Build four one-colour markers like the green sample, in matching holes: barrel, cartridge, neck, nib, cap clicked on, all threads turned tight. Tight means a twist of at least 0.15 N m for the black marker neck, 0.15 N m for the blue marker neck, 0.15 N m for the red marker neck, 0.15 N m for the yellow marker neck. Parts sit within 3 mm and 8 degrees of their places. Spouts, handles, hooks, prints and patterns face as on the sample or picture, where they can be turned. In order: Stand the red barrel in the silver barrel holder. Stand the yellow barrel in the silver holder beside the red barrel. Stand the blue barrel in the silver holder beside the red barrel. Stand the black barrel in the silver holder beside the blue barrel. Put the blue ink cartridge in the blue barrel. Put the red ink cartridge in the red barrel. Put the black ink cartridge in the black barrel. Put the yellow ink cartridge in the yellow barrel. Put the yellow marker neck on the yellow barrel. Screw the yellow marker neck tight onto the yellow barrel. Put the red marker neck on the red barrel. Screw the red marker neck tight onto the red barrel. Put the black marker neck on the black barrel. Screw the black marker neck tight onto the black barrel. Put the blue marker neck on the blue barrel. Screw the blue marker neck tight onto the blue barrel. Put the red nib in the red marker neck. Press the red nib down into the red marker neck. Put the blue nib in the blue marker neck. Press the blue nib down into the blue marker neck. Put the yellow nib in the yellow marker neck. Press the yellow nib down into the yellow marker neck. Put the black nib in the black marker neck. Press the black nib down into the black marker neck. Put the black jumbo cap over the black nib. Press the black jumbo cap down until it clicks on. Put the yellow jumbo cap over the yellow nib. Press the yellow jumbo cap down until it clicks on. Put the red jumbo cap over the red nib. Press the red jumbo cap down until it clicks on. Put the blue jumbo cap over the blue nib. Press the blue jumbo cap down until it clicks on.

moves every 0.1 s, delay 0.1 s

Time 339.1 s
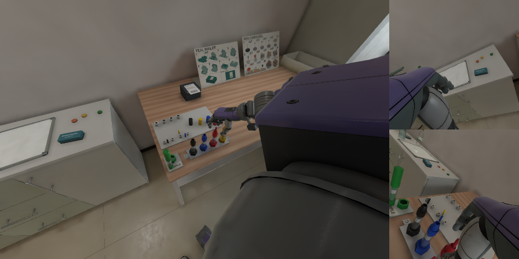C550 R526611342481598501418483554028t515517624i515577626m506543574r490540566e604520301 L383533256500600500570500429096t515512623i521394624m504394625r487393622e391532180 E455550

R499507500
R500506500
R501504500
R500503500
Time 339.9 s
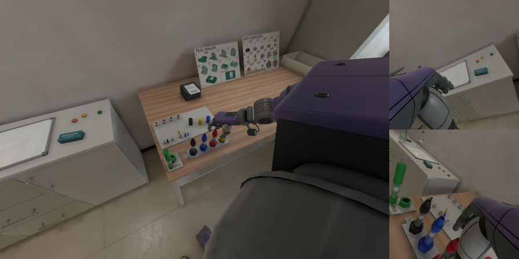C550 R526615341479598502418481554028t515517624i515577626m506543573r490540566e605525301 L383533256500600500570500429096t515512623i521394624m504394625r487393622e391532180 E455550

R501505500
R501506500m500500502
R501507500m500500503
hold
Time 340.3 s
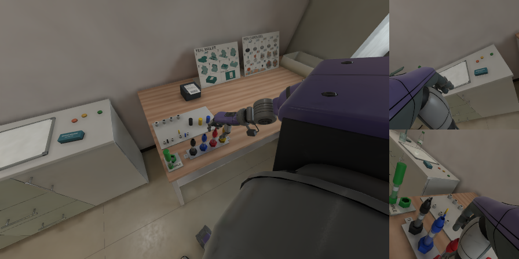C550 R525615342479598502418481554028t515517624i515577626m506543572r490540566e605526301 L383533256500600500570500429096t515512623i521394624m504394625r487393622e391532180 E455550

hold
R502507500m500501505
R502509500
R501510501
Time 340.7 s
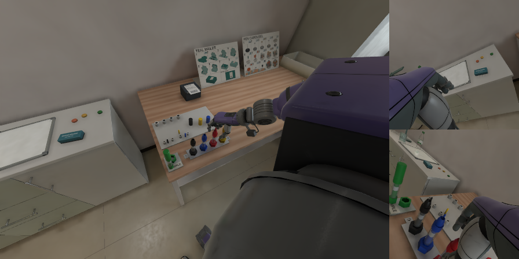C550 R525616342478598502418481554028t515517624i515577626m506544572r490540566e605526300 L383533256500600500570500429096t515512623i521394624m504394625r487393622e391532181 E455550

R502510501
R502510501m500500506
hold
hold
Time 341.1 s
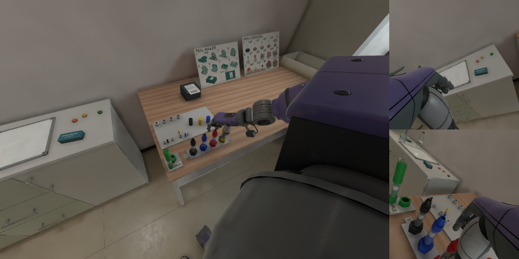C550 R525616342478598503418480553029t515517624i515577626m507544571r490540566e605527301 L383533256500600500570500429096t515512623i521394624m504394625r487393622e391532181 E455550

Rm499500507
Rm499500507
Rm499500507
Rm500500508
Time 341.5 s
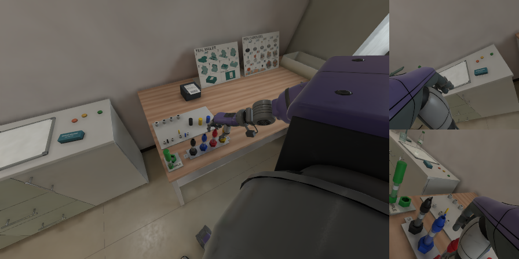C550 R525616342479598503418480553028t515517624i515577626m506543573r490540566e605527301 L383533256500600500570500429096t515512623i521394624m504394625r487393622e391532181 E455550

R503509501
R503511501
R503512501
R503512502
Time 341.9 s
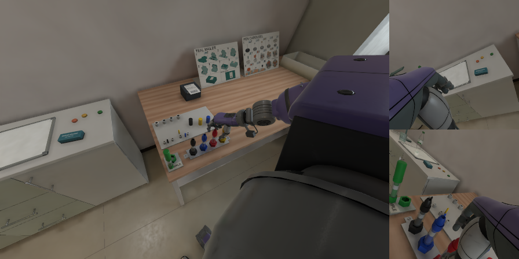C550 R525617342478598503418480553028t515517624i515577626m506543574r490540566e605527301 L383533256500600500570500429096t515512623i521394624m504394625r487393622e391532181 E455550

Rm500500501
Rm500501500
R500503500m500501499
Rm500501499
